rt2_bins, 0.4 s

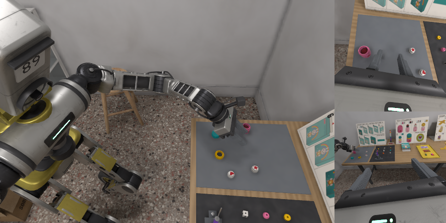R 260 -324 286, 89 34 -29, 39 -91 13, 110. L 624 265 61, 72 5 -69, 7 -100 0, 42. Base. Camera 568 -222 691, -29 60 -74, 93 37 -6

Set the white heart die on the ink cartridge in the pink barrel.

0 128 128 128 128 128 128 0 122 58 122 128 130 98 158 128 128 128
